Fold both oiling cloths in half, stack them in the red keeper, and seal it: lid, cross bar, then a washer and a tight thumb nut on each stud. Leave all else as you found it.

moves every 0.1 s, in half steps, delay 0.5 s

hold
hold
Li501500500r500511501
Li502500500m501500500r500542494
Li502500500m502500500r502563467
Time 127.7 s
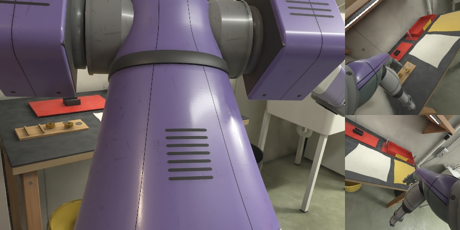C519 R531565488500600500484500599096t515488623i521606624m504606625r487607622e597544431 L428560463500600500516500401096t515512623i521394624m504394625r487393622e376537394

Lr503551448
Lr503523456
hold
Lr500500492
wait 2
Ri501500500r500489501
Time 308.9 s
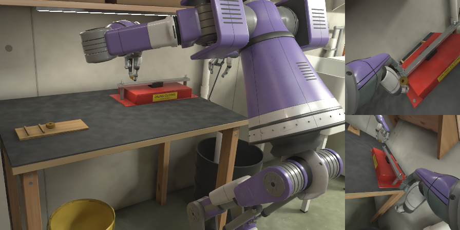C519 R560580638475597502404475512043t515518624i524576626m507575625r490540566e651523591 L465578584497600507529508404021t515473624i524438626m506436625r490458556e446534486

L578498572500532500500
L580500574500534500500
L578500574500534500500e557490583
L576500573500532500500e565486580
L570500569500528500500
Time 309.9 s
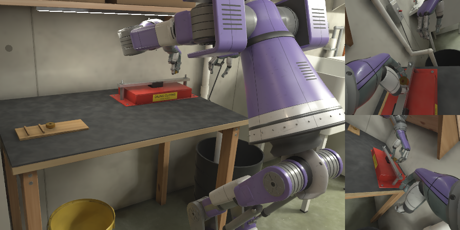C519 R560580638475597502404475512043t515518624i524576626m507575625r490540566e651522591 L508577625502600505464505407021t515473624i524438626m506436625r490458556e468534532

L498500504502500502500
hold
hold
hold
L502502496
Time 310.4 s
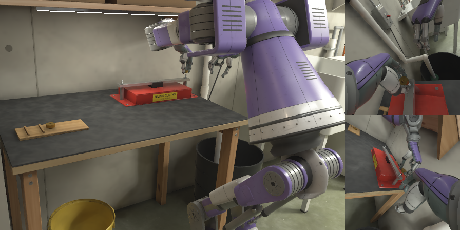C519 R560580638475597502404475512043t515518624i524576626m507575625r490540566e651522591 L521580639501600499451500413021t515473624i524438626m506436625r490458556e490530548

L503504492
L503506494
L504506496
L502508498
L500510500
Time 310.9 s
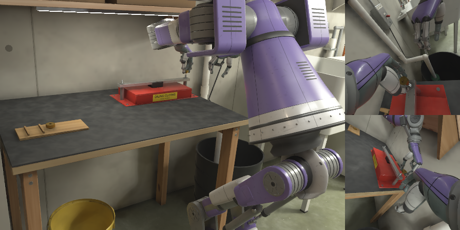C519 R560580638475597502404475512043t515518624i524576626m507575625r490540566e651522591 L521580640500600500451500413021t515473624i524438626m506436625r490458556e490530548

L500512500
L500514500
L500510500
hold
hold
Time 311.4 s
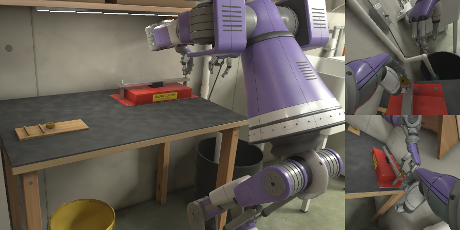C519 R560580638475597502404475512043t515518624i524576626m507575625r490540566e651523591 L521581639500600500451500413021t515473624i524438626m506436625r490458556e488531547

Lt501491498i499505498m500504498
Lt501500500i500500501m500501500
Lt500501500i500499500m500499500
Lt500501500i500498500m500498500
Lt500502500m500498500
Lt500502500i500497500m500497500
Lt500507500i500490500m500492500r500501504
Lt500507500i500488500m500490500r500501505
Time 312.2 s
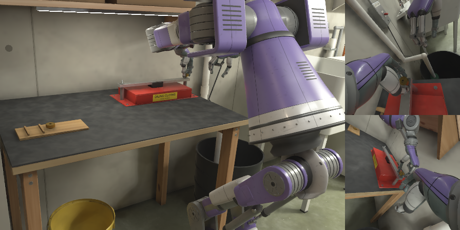C519 R560580638475597502404475512043t515518624i524576626m507575625r490540566e651523591 L521584639500600500451501413023t515475625i524437626m506436625r490458556e489533547

Lr500501505
Lr500501505
Lr500501505
Lt501500500m501500500
L498488496500498500500
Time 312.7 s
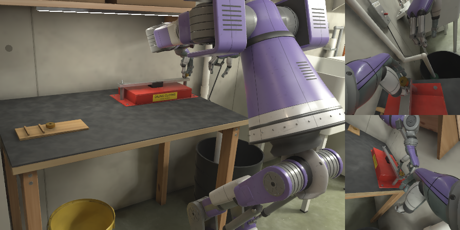C519 R560580638475597502404475512043t515518624i524576626m507575625r490540566e651523591 L521584639500600500451500413035t514479625i524430626m506429625r490459558e489533547

L491468489
L469466471500494500500
L440482446502490500500e414496449
L420496426502488500500
L418500422502486498500
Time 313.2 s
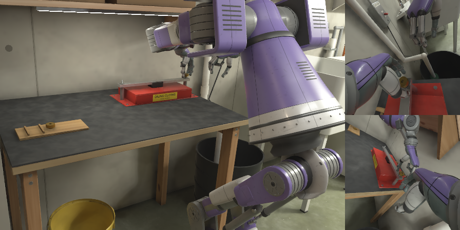C519 R560580638475597502404475512043t515518624i524576626m507575625r490540566e651523591 L521584638500600500451500413044t515483625i524423626m506424625r490460566e489533547

L418500422502486498500
L418502422502486498500
L418502422500486498500e438498410
L418502422500486498500e446490409
L420500424502486498500
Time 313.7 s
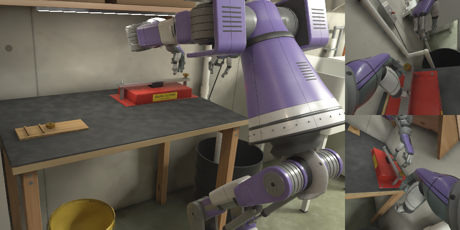C519 R560580638475597502404475512043t515518624i524576626m507575625r490540566e651523591 L508578626500600502459502409044t515483625i524423626m507424625r490460566e472531536

L420500422502486500500
L420500424502488500500
L418502424500488498500
L418502424502486498500
L420502422502486498500
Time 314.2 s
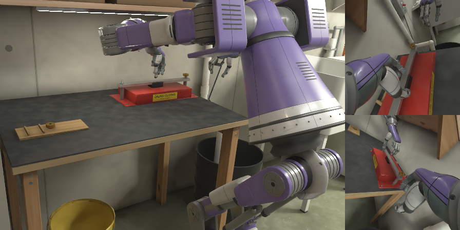C519 R560580638475597502404475512043t515518624i524576626m507575625r490540566e651523591 L485578604501600505472505404044t515483625i524423626m507424625r490460566e453532512

L421500420502486500500e495478410
L423502419502486500500e499472414
L427506417500488498500
L433508412496490498500
L437508412496492500500
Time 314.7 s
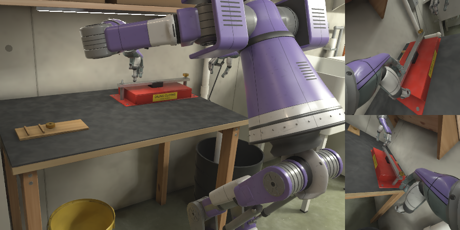C519 R560580638475597502404475512043t515518624i524576626m507575625r490540566e651523591 L463579583501600508485508401044t515483625i524423626m507424625r490460566e446531485

L438512410496492500500
L438512408496490500500
L440512406496492500500
L440510406496492500500
L438510406496492498500
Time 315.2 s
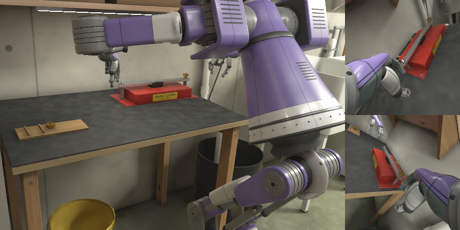C519 R560580638475597502404475512043t515518624i524576626m507575625r490540566e651523591 L442580560501600508496508400044t515483625i524423626m507424625r490460566e446524461

L440512410496492498500
L440514408494490501500
L442512407496492500500
L442510407496492500500
L439520412496492500500
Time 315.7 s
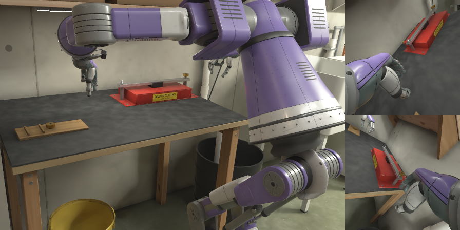C519 R560580638475597502404475512043t515518624i524576626m507575625r490540566e651523591 L426583534500600505504505400044t515483625i524423626m507424625r490460566e452517444

L438538426
L453536451498498500500
L476518478498498500500
L495504494
hold
